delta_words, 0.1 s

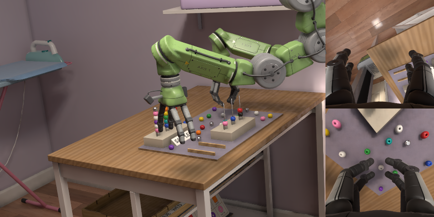R 194 592 2139, 1 100 -1, -97 1 -26, 24, tips 19 -20 147, 18 20 147, -18 20 147, -18 -20 147. L -14 519 1580, 1 100 0, -43 0 90, 126, tips 18 74 147, 18 -74 147, -18 -74 147, -18 74 147. Base. Camera 676, -3 27 96, 99 11 0

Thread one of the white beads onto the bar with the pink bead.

R left 11 down 22 away 36 cw 5t500500500i500500500m500500500r500500500 L right 0 tipaway 0 B500500500
